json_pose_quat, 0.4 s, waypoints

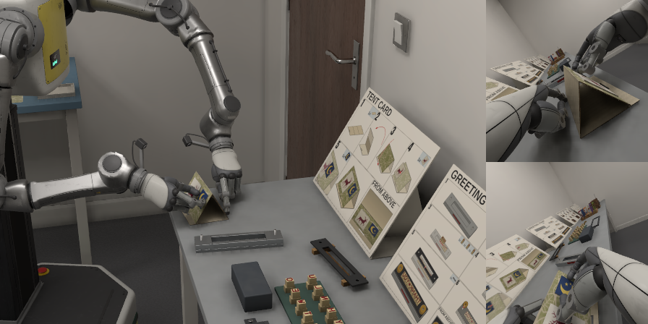R 565 -325 58, 85 39 -37, 41 -91 -1, 18, tips 16 28 123, 17 76 124, 7 49 68, -11 46 60. L 612 -233 -9, 3 -24 -97, -41 88 -23, 0, tips 27 -85 103, 30 -120 130, 5 -44 70, -11 -41 63. Base. Camera 833 -2085 969, -8 91 -42, 100 9 -1
{"right": {"position": [0.565, -0.325, 0.058], "rotation": [0.124, -0.810, -0.169, -0.547], "gripper": 0.018, "thumb": [0.016, 0.028, 0.123], "index": [0.017, 0.076, 0.124], "middle": [0.007, 0.049, 0.068], "ring": [-0.011, 0.046, 0.060]}, "left": {"position": [0.612, -0.233, -0.009], "rotation": [0.012, 0.210, -0.970, 0.119], "gripper": 0.000, "thumb": [0.027, -0.085, 0.103], "index": [0.030, -0.120, 0.130], "middle": [0.005, -0.044, 0.070], "ring": [-0.011, -0.041, 0.063]}, "base": [0.000, 0.000, 0.000]}

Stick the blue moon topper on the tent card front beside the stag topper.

{"right": {"position": [0.572, -0.322, 0.053], "rotation": [0.124, -0.811, -0.169, -0.546], "gripper": 0.003, "thumb": [0.019, 0.046, 0.117], "index": [0.020, 0.058, 0.117]}, "left": {"position": [0.610, -0.232, -0.013], "rotation": [0.013, 0.210, -0.971, 0.110], "thumb": [0.027, -0.085, 0.102], "index": [0.031, -0.114, 0.132], "middle": [0.006, -0.043, 0.070]}}
